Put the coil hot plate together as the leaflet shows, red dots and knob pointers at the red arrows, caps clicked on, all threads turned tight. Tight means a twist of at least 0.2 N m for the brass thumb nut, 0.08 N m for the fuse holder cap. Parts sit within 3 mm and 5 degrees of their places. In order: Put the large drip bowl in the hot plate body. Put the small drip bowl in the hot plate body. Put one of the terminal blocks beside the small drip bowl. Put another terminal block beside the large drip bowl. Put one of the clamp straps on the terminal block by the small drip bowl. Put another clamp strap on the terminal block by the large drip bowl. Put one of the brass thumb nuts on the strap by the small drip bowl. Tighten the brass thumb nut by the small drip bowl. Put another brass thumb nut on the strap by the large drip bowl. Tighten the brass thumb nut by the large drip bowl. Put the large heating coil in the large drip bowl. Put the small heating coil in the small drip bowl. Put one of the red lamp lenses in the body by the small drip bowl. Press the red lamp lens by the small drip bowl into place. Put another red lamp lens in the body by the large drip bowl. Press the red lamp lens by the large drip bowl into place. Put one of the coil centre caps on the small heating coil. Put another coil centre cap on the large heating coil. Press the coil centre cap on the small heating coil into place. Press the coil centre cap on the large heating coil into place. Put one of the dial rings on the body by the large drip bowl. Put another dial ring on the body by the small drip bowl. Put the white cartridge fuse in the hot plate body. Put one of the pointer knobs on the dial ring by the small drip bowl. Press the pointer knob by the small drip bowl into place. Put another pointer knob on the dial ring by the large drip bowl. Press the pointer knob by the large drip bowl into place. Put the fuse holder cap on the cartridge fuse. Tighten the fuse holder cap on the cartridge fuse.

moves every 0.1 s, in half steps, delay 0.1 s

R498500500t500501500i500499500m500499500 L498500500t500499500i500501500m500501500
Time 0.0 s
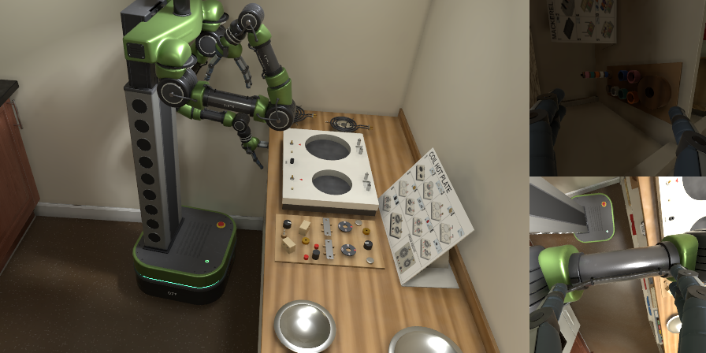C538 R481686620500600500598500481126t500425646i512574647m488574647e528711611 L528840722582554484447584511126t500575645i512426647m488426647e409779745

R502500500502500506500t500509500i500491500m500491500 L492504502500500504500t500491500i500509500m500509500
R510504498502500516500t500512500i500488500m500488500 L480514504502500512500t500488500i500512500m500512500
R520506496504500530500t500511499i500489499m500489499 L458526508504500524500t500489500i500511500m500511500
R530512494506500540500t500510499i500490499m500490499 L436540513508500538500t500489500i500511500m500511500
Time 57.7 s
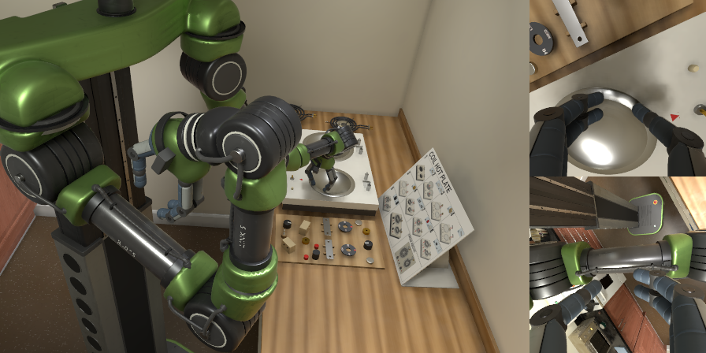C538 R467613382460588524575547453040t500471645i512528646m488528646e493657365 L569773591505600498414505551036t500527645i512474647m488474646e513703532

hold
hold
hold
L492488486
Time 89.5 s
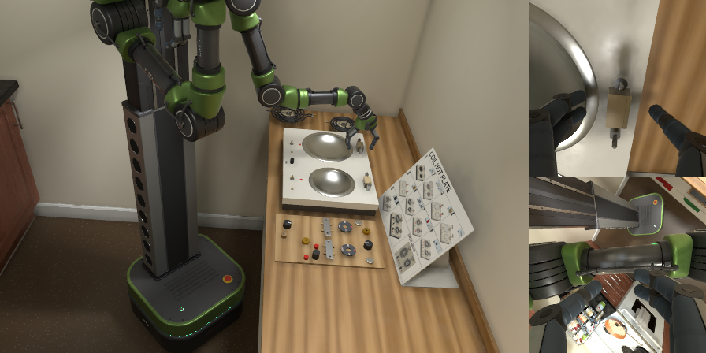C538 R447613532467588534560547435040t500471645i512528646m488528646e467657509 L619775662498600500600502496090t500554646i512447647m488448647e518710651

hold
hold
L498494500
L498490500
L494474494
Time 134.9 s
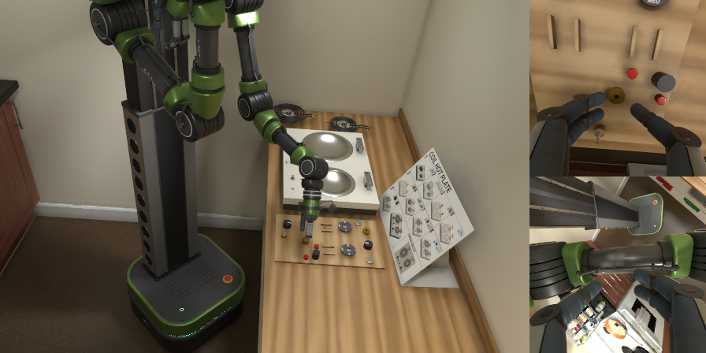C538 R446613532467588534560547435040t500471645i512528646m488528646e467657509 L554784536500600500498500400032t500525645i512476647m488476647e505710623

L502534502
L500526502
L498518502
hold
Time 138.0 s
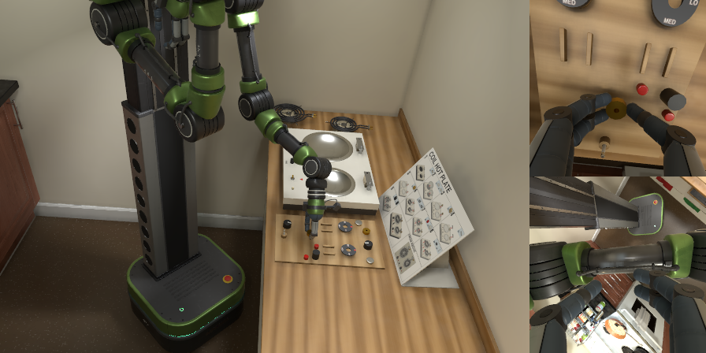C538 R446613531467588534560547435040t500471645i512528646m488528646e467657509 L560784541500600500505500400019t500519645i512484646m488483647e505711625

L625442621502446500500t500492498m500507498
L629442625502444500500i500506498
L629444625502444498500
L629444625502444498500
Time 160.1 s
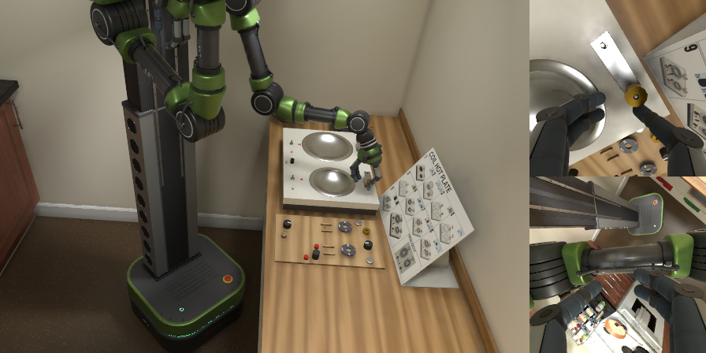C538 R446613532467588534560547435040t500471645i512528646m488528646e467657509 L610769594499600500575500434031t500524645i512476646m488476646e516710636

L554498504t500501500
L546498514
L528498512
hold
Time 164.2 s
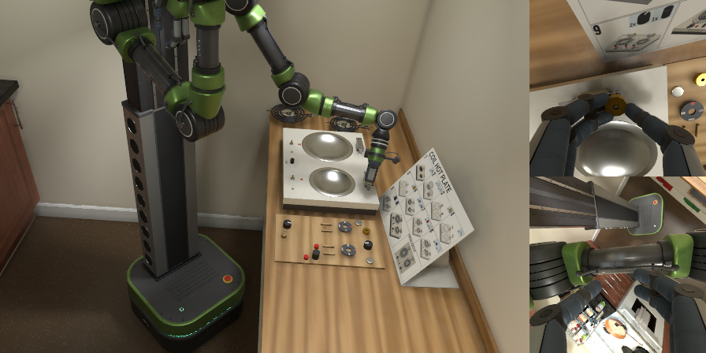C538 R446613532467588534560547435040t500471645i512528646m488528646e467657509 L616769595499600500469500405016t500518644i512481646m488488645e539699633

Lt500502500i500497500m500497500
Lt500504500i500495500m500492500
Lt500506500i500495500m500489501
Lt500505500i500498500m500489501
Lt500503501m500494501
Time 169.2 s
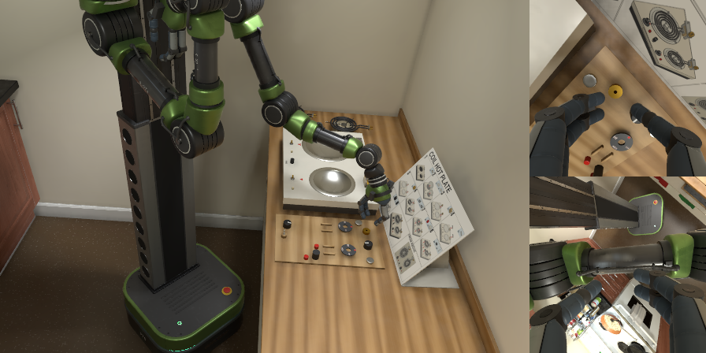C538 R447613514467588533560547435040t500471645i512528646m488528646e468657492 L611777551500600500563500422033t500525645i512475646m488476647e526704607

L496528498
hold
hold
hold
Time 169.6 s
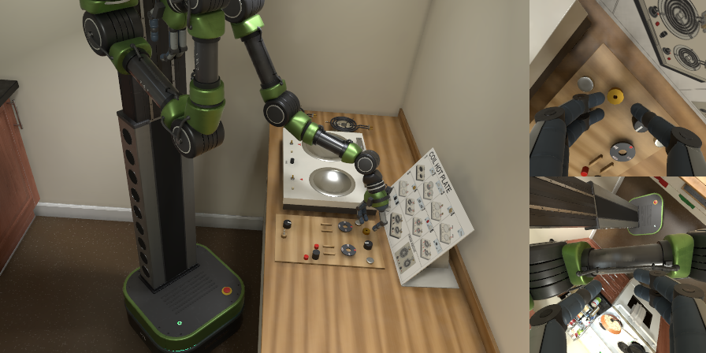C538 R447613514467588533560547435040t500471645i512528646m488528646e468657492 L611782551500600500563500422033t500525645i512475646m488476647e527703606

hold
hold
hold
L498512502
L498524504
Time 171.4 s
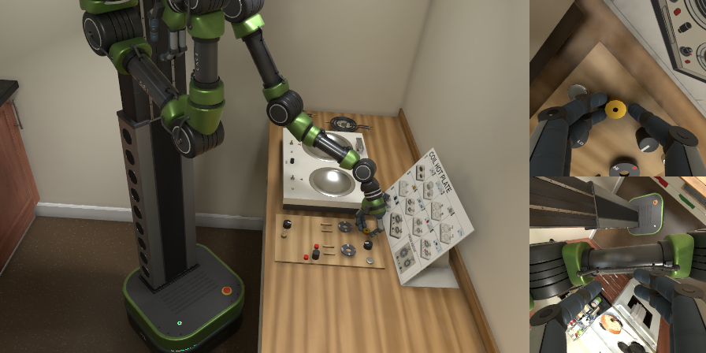C538 R447613514467588533560547435040t500471645i512528646m488528646e468657492 L611791551501600500563500422024t500521645i512479646m488480647e530702605

Lt500495500i500504500m500505500
Lt500500499i500504501m500501500
Lt500501499i500504500m500500499
Lt500496499i500501500m500504499
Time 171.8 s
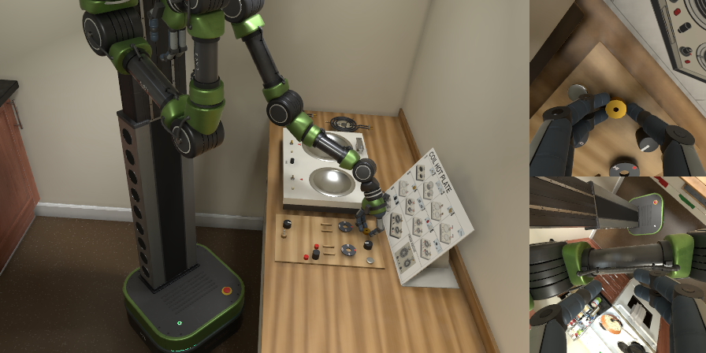C538 R447613514467588533560547435040t500471645i512528646m488528646e468657492 L611791551501600500563500422021t500520646i512482647m488481647e530702605

Lt500491498i500502498m500506498
hold
Li500503498m500506498
L496492502i500504499m500507498
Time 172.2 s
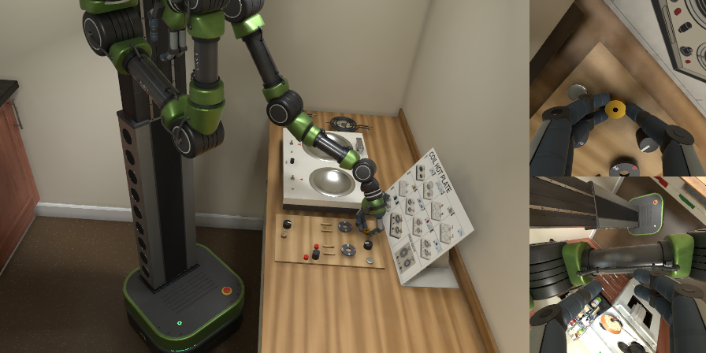C538 R447613514467588533560547435040t500471645i512528646m488528646e468657492 L611791551501600500563500422019t500517645i512482646m488482647e530702605

L496474502
L498446504i500505499
L500414520500496500500
L502386546500490500500m500508498
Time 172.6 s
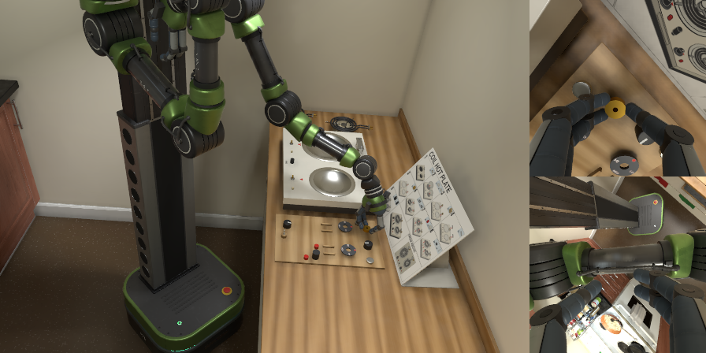C538 R447613514467588533560547435040t500471645i512528646m488528646e468657492 L611786551501600500563500422019t500517645i512482646m488482647e528703606

L505376584500482500500t500493498
L507384620500474500500t500492497i500505498
L509408648500468502500i500506498m500509497
L511432666500462502500
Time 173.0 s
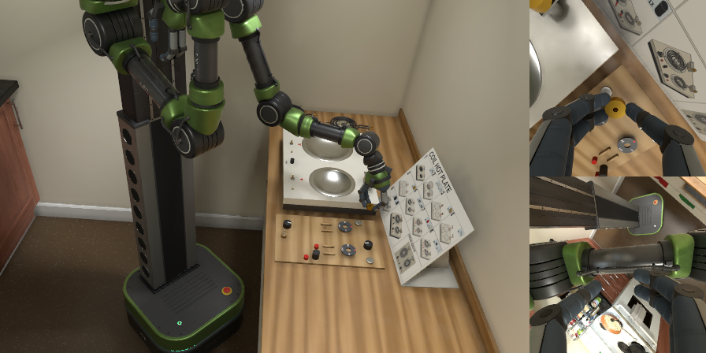C538 R447613514467588533560547435040t500471645i512528646m488528646e468657492 L612767567501600500572499430019t500517645i512482646m488482647e520708615

L512454676502458502500
L514470682502456500500
L514482684502454500500
L514488684502454500500
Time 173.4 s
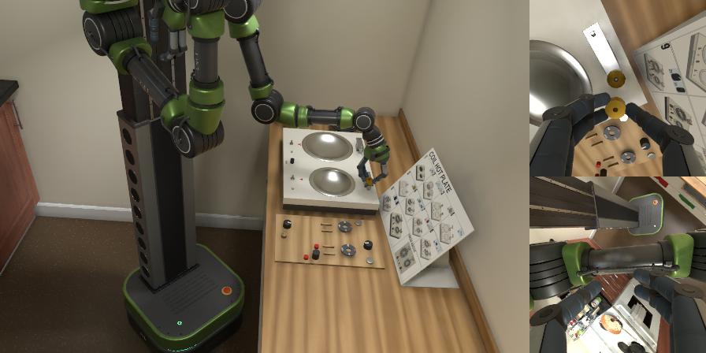C538 R447613514467588533560547435040t500471645i512528646m488528646e468657492 L614761592500600500584499446018t500517645i512482646m488482647e516710621

L512492684502452500500
L512494684502452500500
L512494682502454500500
L514494680502454500500
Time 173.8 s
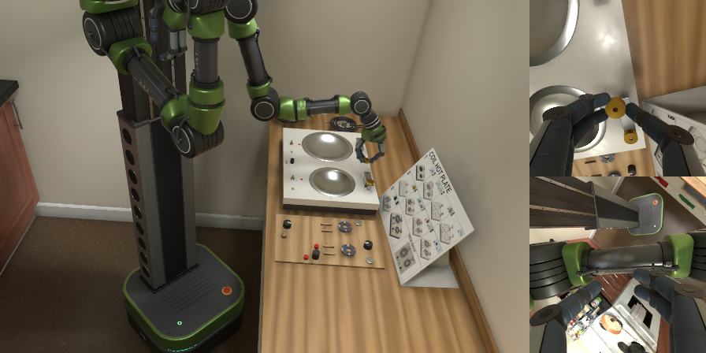C538 R447613514467588533560547435040t500471645i512528646m488528646e468657492 L617760624500600500596500473018t500517645i512482646m488482647e514711629

L512496668502458500500
L509500650500464500500
L507508618500472500500
L505518580502482500500
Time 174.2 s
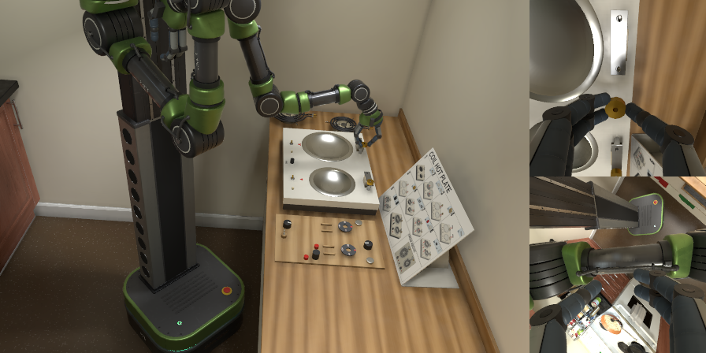C538 R447613514467588533560547435040t500471645i512528646m488528646e468657492 L619760647500600500600500492018t500517645i512482646m488482647e516711633

L500520546502488500500
L498514522
hold
hold
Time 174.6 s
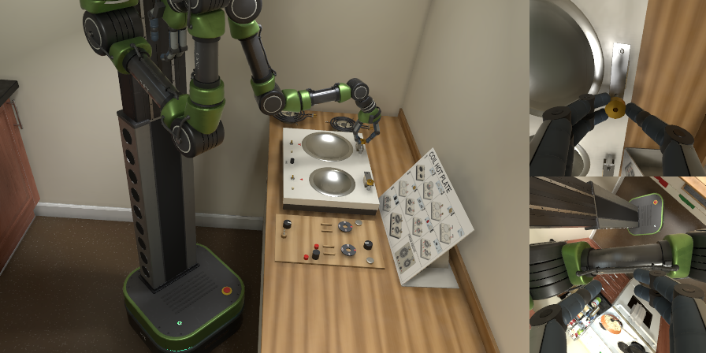C538 R447613514467588533560547435040t500471645i512528646m488528646e468657492 L619763655500600500600500498018t500517645i512482646m488482647e518710636

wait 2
L498504502498502500500
L498510502496502502500
L500514502
L500512502496500502500
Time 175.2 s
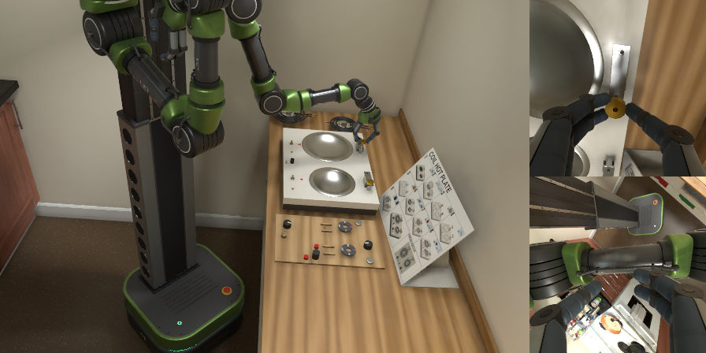C538 R447613514467588533560547435040t500471645i512528646m488528646e468657492 L619764655499600500600501498018t500517645i512482646m488482647e518710636

L498510502
L498508502
L496512500
L496514500
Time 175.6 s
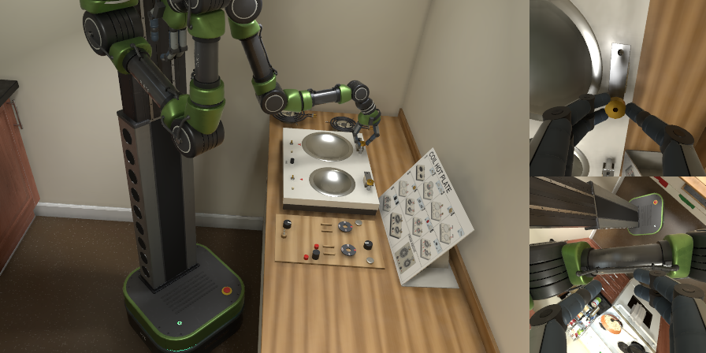C538 R447613514467588533560547435040t500471645i512528646m488528646e468657492 L620766655498600498600502498018t500517645i512482646m488482647e519709637

L496512500
L498508500500508500500
L498504500500544500500
L498502498500588500500
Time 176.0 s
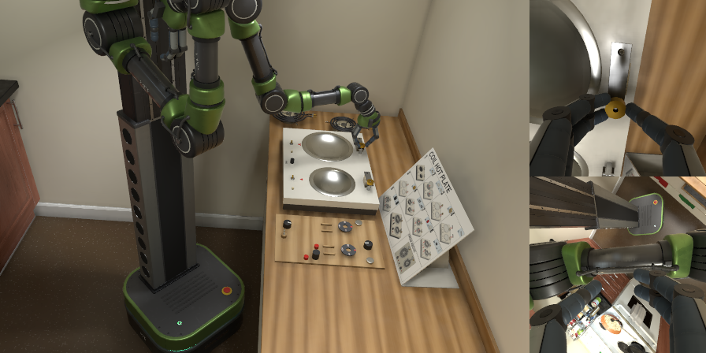C538 R447613514467588533560547435040t500471645i512528646m488528646e468657492 L620768655498600498600502496018t500517645i512483646m488482647e519709637

L496502498502624500500
L496502498500644500500
L496502498500652500500
L496500496498650500500
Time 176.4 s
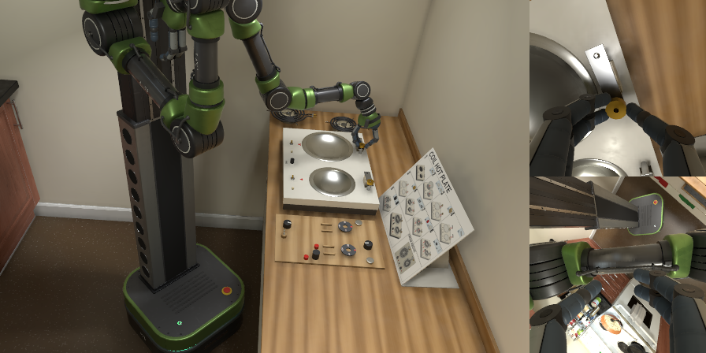C538 R447613514467588533560547435040t500471645i512528646m488528646e468657492 L620768655497600501584503446018t500518645i512483646m488483646e524707640

L496500498498614498500
hold
hold
L498500500498510502500
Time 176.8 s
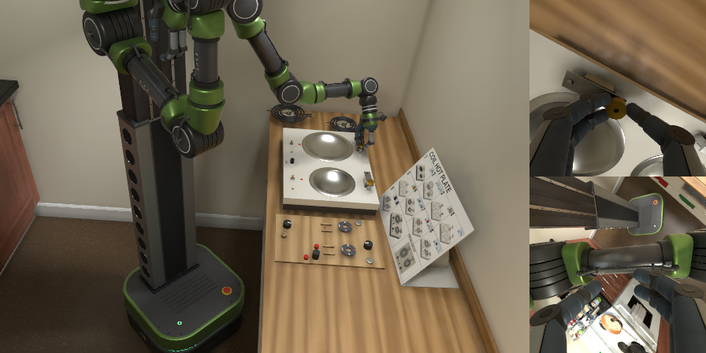C538 R447613514467588533560547435040t500471645i512528646m488528646e468657492 L620768655498600502531503405018t500518645i512483646m488483646e533702644

hold
hold
hold
L488500508498486496500t500495499i500503499m500504499
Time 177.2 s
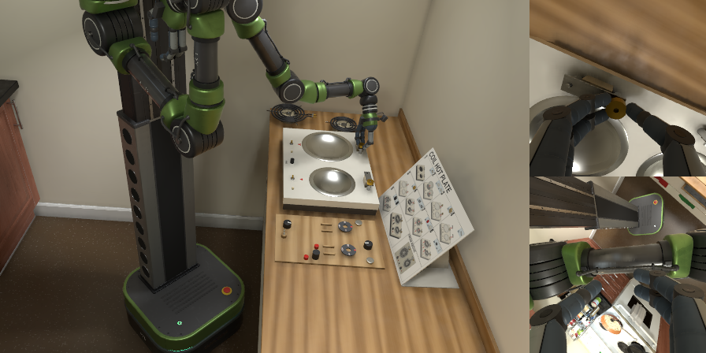C538 R447613514467588533560547435040t500471645i512528646m488528646e468657492 L620768655498600502529502404018t500518645i512483646m488483646e534701644

L480500512498470494500t500499500i500501500m500501500
L466500512498456494500t500501500i500498500m500499500
L458500510498450496500t500501499i500496500m500496500
L450500510500448498500t500501499i500495500m500495500
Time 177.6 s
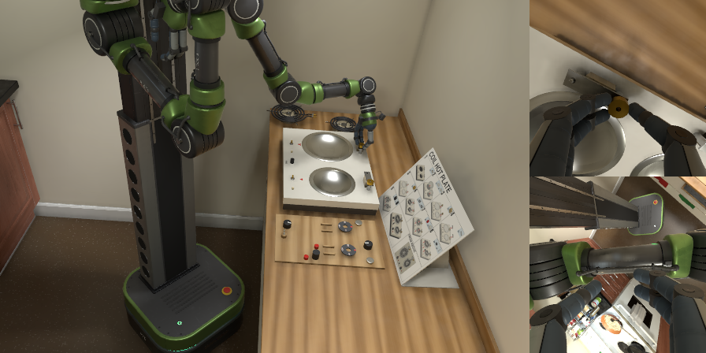C538 R447613514467588533560547435040t500471645i512528646m488528646e468657492 L618768655500600500543500410024t500523646i512483646m488483647e527705643

L450498514500448498500m500495500
L448498520500448500500m500497500
L452498530500448500500t500495498
L478498546500448500500t500495498
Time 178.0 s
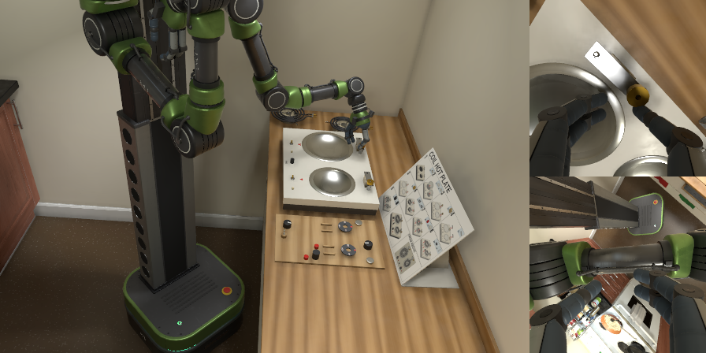C538 R447613514467588533560547435040t500471645i512528646m488528646e468657492 L611768657500600500563500423032t500527646i512479646m488478647e518709641

L512500554500448500500t500497499m500499500
L540500532500448500500t500500501i500499501
L552498502500450500500t500502501i500498501
L544498472500450498500
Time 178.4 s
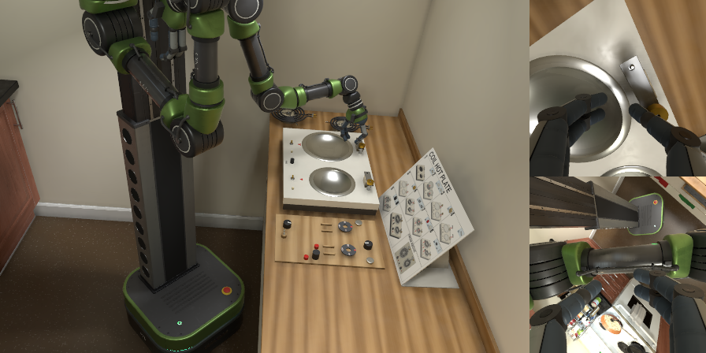C538 R447613514467588533560547435040t500471645i512528646m488528646e468657492 L611768664500600500583500444028t500523645i512478646m488477647e516710641

L532496460502450498500
L516496454500450498500
L504498452500450500500
L494498452500450500500
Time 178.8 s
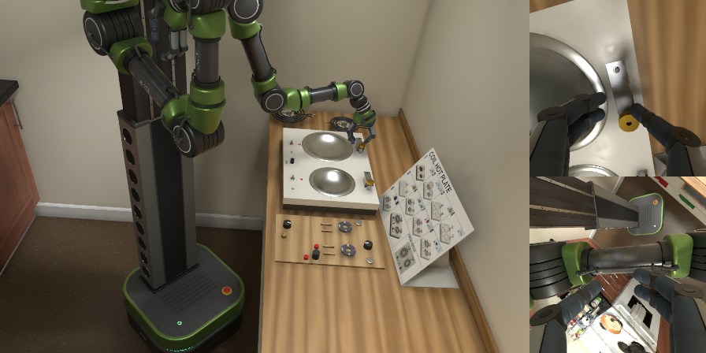C538 R447613514467588533560547435040t500471645i512528646m488528646e468657492 L617768660500600500595500469031t500524645i512477647m488477647e518710639

L486500452500452500500
L474500458500464498500
L462498468t500497500
L442498483t500496500
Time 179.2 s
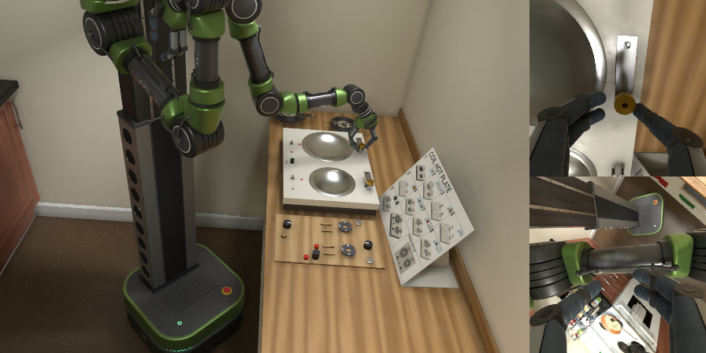C538 R447613514467588533560547435040t500471645i512528646m488528646e468657491 L616768652500600500600500496033t500527646i512477647m488477647e512712634

L432498503500498500500
L442500539t500496499
L469500570t500497499
L513498568t500500499
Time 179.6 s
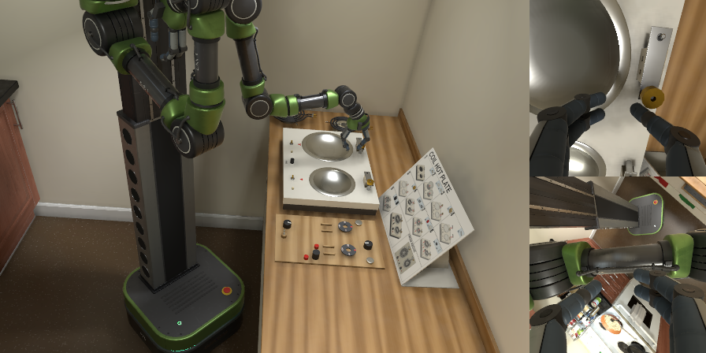C538 R447613514467588533560547435040t500471645i512528646m488528646e468657492 L607768653501600500600499498030t500524646i512477647m488477647e505713633

L546498544t500501500
L558500511
L552498490
L536498474t500503501
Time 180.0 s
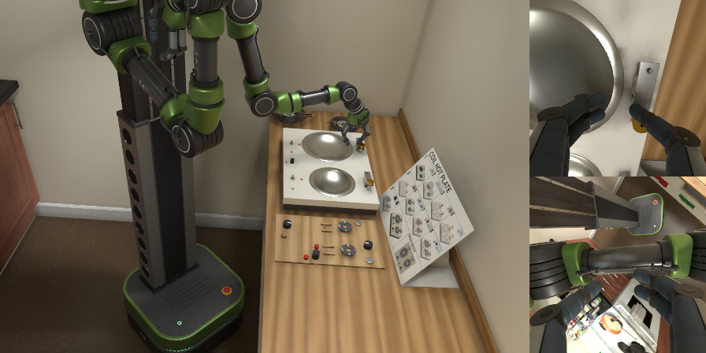C538 R447613515467588533560547435040t500471645i512528646m488528646e468657492 L613769660500600500600500498028t500522645i512477647m488477647e513711636

L522496464
L504498456t500503501
L490498454
L476498460
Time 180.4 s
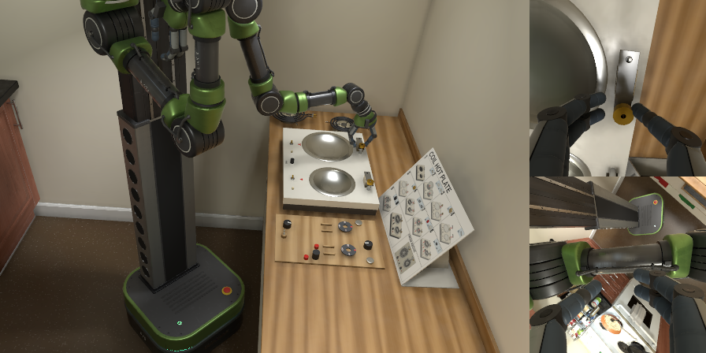C538 R447613515467588533560547435040t500471645i512528646m488528646e468657491 L617768655501600500600499498034t500527646i512477647m488477647e514711635

L462500466t500497499
L444500483t500496499
L432500501t500496499
L442500539t500495499
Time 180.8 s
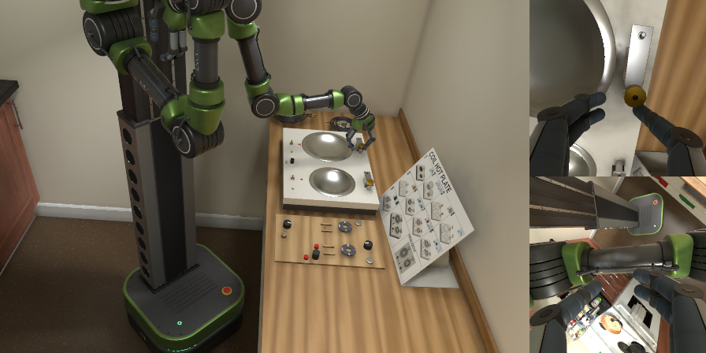C538 R447613514467588534560547435040t500471645i512528646m488528646e468657491 L613768650501600500600499498034t500528646i512477647m488477647e510712634

L469498570t500496499
L513498568t500499500
L546498544t500501500
L558500511
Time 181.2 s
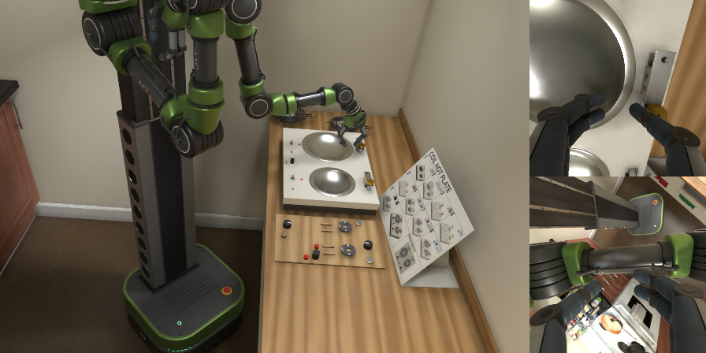C538 R446613514467588533560547435040t500471645i512528646m488528646e468657492 L607768658501600500600499498030t500523645i512477647m488477647e506713634

L552498490
L536498472
L522496464t500503501
L504498456
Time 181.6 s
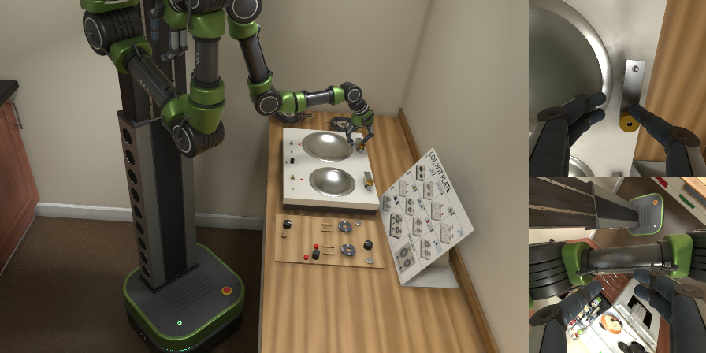C538 R447613515467588533560547435040t500471645i512528646m488528646e468657492 L616769659500600500600500498031t500524645i512477647m488477647e515711636

L490498456
L476498460
L466498466
L470500478t500496499
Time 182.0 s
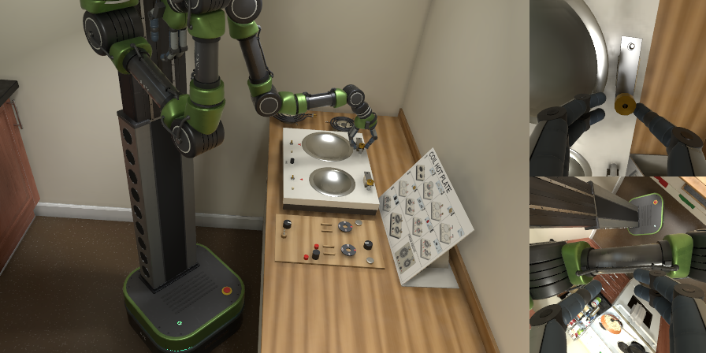C538 R447613514467588533560547435040t500471645i512528646m488528646e468657491 L616768652501600500600499498035t500528646i512477647m488477647e512712634

L478500490
Lt500496499
hold
hold
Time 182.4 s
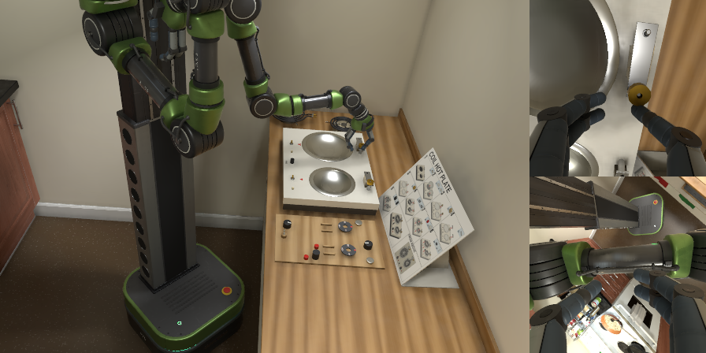C538 R447613514467588533560547435040t500471645i512528646m488528646e468657492 L613769650501600500600499498031t500525646i512477647m488477647e510712633

hold
L470498504
L448498512
L448498542
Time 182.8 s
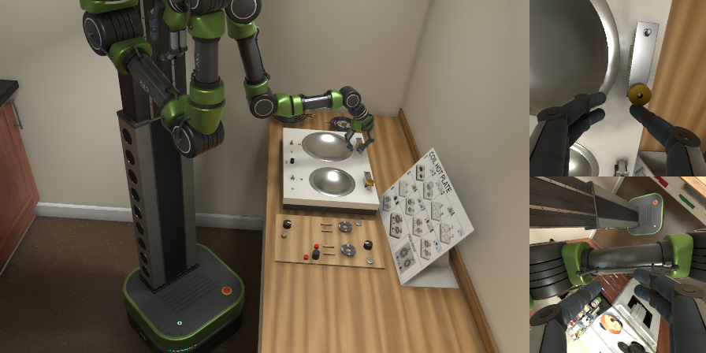C538 R447613514467588533560547435040t500471645i512528646m488528646e468657492 L611769650500600500600500498030t500524645i512477647m488477647e507713633

L471496570
L513496568t500501500
L546498544
L558500511
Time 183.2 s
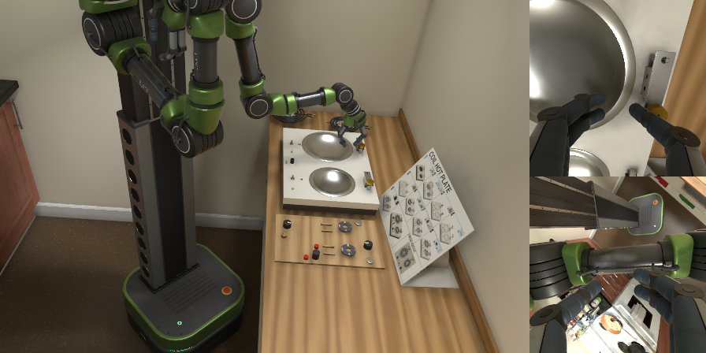C538 R446613514467588533560547435040t500471645i512528646m488528646e468657492 L608768659501600500600499498030t500523645i512477647m488477647e508712635

L552500490t500501500
L538498474
L522496464t500503501
L506496456t500503501
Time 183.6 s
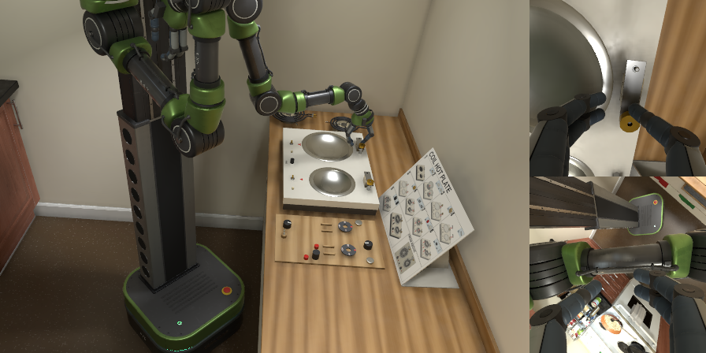C538 R447613515467588533560547435040t500471645i512528646m488528646e468657492 L616769659500600500600500498030t500524645i512477647m488477647e515711636

L490498454
L476498460t500499500
L462500468t500497500
L444500483t500496499
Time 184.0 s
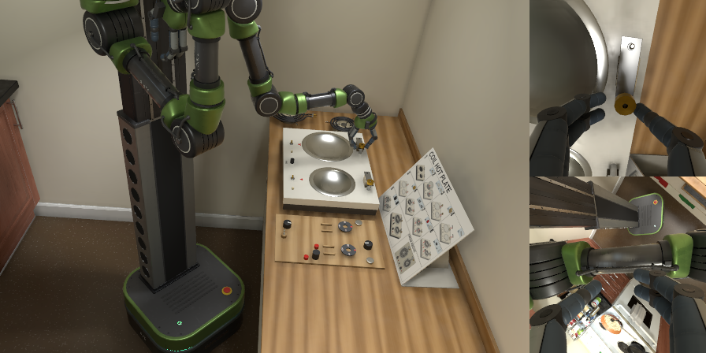C538 R447613514467588533560547435040t500471645i512528646m488528646e468657491 L616768653501600500600499498035t500529646i512477647m488477647e514711635

L432500501t500496499
L442500539t500495499
L469498570t500495499
L511498568t500498500
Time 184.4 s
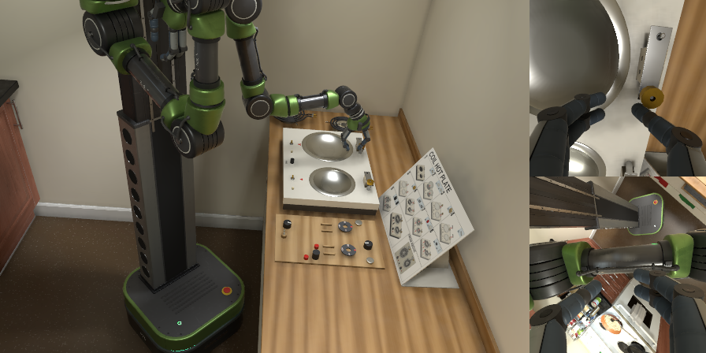C538 R447613514467588533560547435040t500471645i512528646m488528646e468657492 L607769653501600500600499498031t500524645i512477647m488477647e505713634

L544498544
L556500511t500501500
L552498490
L538498472t500504501
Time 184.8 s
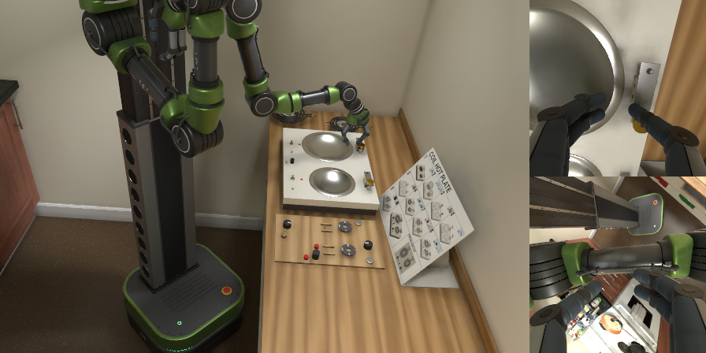C538 R447613515467588533560547435040t500471645i512528646m488528646e468657492 L613769660500600500600500498028t500521645i512477647m488477647e513711636

L522496462t500505501
L506498456
L492498456
L476498460
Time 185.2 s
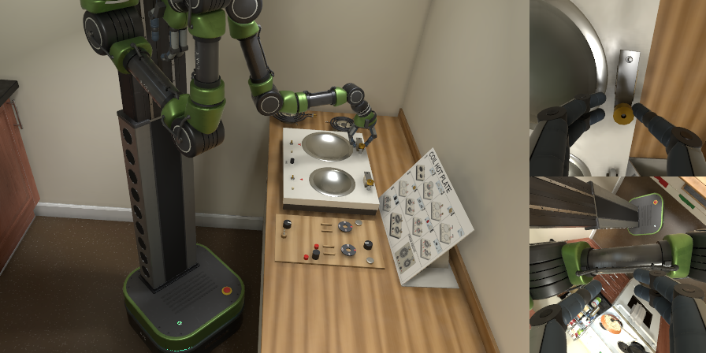C538 R447613514467588533560547435040t500471645i512528646m488528646e468657491 L617769655500600500600500498034t500528646i512477647m488477647e515711635

L462498466t500497499
L444498483
L432500501t500496499
L442500539t500495499
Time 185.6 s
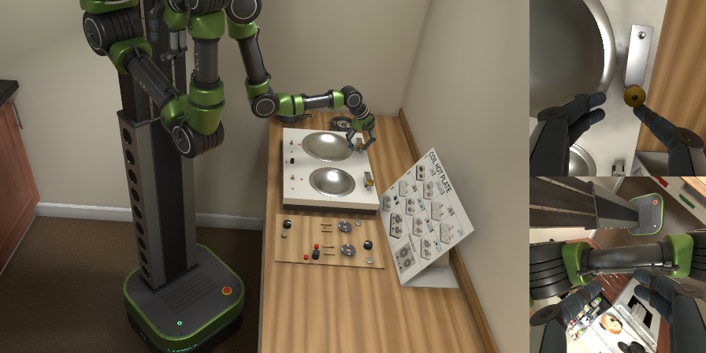C538 R447613514467588533560547435040t500471645i512528646m488528646e468657491 L613769650501600500600499498034t500528646i512477647m488477647e510712634

L469498570
L513498568t500499500
L546498544
L558500511
